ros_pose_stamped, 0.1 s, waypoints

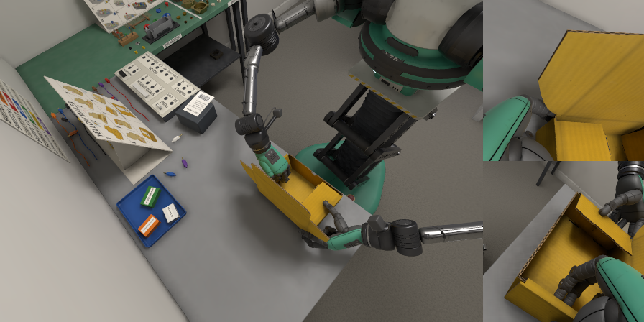R 482 -30 835, 1 -7 -100, -14 99 -7, 23, tips 15 29 123, 23 67 124, 6 68 125, -10 41 62, -21 40 57. L 497 166 860, -3 -89 -45, -92 -15 36, 93, tips 16 6 124, 24 -102 125, 6 -102 126, -10 -40 66, -21 -39 59. Base. Camera 713 237 1559, -20 -45 -87, -81 57 -12
right_pose: {position: {x: 0.4820, y: -0.0297, z: 0.8352}, orientation: {x: -0.072, y: 0.997, z: -0.033, w: 0.002}}
right_gripper: {position: 0.0231}
right_thumb: {thumb_x: 0.0154, thumb_y: 0.0294, thumb_z: 0.1233}
right_index: {index_x: 0.0235, index_y: 0.0673, index_z: 0.1244}
right_middle: {middle_x: 0.0065, middle_y: 0.0676, middle_z: 0.1245}
right_ring: {ring_x: -0.0096, ring_y: 0.0408, ring_z: 0.0622}
right_little: {little_x: -0.0210, little_y: 0.0399, little_z: 0.0566}
left_pose: {position: {x: 0.4975, y: 0.1658, z: 0.8601}, orientation: {x: 0.707, y: -0.477, z: 0.275, w: 0.444}}
left_gripper: {position: 0.0933}
left_thumb: {thumb_x: 0.0155, thumb_y: 0.0059, thumb_z: 0.1240}
left_index: {index_x: 0.0237, index_y: -0.1023, index_z: 0.1253}
left_middle: {middle_x: 0.0064, middle_y: -0.1024, middle_z: 0.1255}
left_ring: {ring_x: -0.0097, ring_y: -0.0401, ring_z: 0.0664}
left_little: {little_x: -0.0213, little_y: -0.0391, little_z: 0.0595}
base: {forward: 0.0000, left: 0.0000, turn_left: 0.000}

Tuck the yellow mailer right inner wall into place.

right_pose: {position: {x: 0.4824, y: -0.0332, z: 0.8339}, orientation: {x: -0.072, y: 0.997, z: -0.020, w: 0.000}}
right_gripper: {position: 0.0058}
right_thumb: {thumb_x: 0.0164, thumb_y: 0.0368, thumb_z: 0.1217}
right_index: {index_x: 0.0230, index_y: 0.0628, index_z: 0.1240}
right_middle: {middle_x: 0.0065, middle_y: 0.0631, middle_z: 0.1235}
right_ring: {ring_x: -0.0097, ring_y: 0.0406, ring_z: 0.0622}
right_little: {little_x: -0.0215, little_y: 0.0399, little_z: 0.0574}
left_pose: {position: {x: 0.4986, y: 0.1670, z: 0.8579}, orientation: {x: 0.707, y: -0.480, z: 0.275, w: 0.441}}
left_gripper: {position: 0.0903}
left_thumb: {thumb_x: 0.0111, thumb_y: 0.0040, thumb_z: 0.1240}
left_index: {index_x: 0.0236, index_y: -0.1019, index_z: 0.1254}
left_middle: {middle_x: 0.0064, middle_y: -0.1021, middle_z: 0.1255}
left_ring: {ring_x: -0.0097, ring_y: -0.0405, ring_z: 0.0663}
left_little: {little_x: -0.0214, little_y: -0.0399, little_z: 0.0582}
